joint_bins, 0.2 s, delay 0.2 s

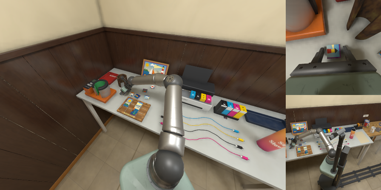R joints 37 67 60 86 -58 29 -6, 734 56 22, 45 37 -81, 63 -78 0, 63. Torso joints 525. Base. Head -21 45. Camera 8 121 679, 66 -25 -71, -36 -93 0

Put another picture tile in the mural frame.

127 126 126 129 126 126 130 88 128 128 128 128 128 128
